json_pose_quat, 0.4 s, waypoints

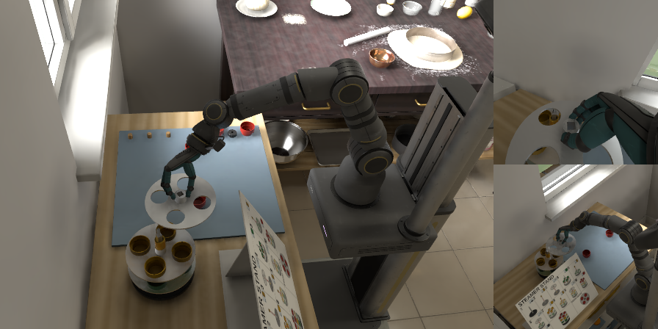R 580 90 242, -2 57 -82, 100 1 -1, 22, tips 13 22 104, 18 56 105, 3 56 105. Base. Camera 588 807 1095, -16 -68 -72, -99 15 8
{"arm": {"position": [0.580, 0.090, 0.242], "rotation": [0.217, -0.672, -0.677, -0.206], "gripper": 0.022, "thumb": [0.013, 0.022, 0.104], "index": [0.018, 0.056, 0.105], "middle": [0.003, 0.056, 0.105]}, "base": [0.000, 0.000, 0.000]}

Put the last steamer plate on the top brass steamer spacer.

{"arm": {"position": [0.637, 0.159, 0.233], "rotation": [0.208, -0.675, -0.673, -0.219], "gripper": 0.007, "thumb": [0.015, 0.034, 0.100], "index": [0.018, 0.047, 0.103], "middle": [0.003, 0.052, 0.104]}}
